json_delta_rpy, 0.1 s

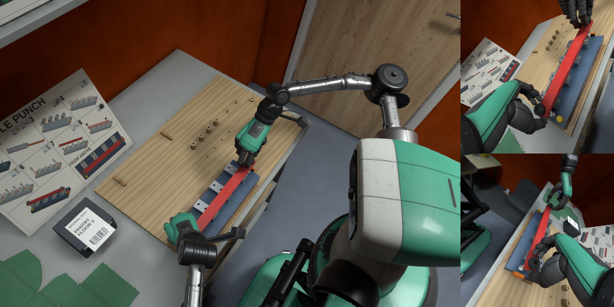R 423 -142 967, 0 0 -100, 7 100 0, 34, tips 15 23 124, 24 71 125, 6 71 125, -10 40 66, -21 39 59. L 425 166 967, 0 0 -100, -83 55 -1, 34, tips 15 -22 125, 24 -71 125, 6 -71 125, -10 -40 66, -21 -39 60. Base. Camera 228 394 1813, 25 -50 -83, -83 -55 8

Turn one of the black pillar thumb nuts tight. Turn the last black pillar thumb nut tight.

{"right": {"position": {"x": -0.2, "y": 0.4, "z": -0.1}, "rotation": {"roll": 0.0, "pitch": 0.1, "yaw": 11.2}}, "left": {"position": {"x": -0.4, "y": -0.1, "z": 0.3}, "rotation": {"roll": -0.1, "pitch": 0.1, "yaw": 11.1}, "grip": 0.35}}
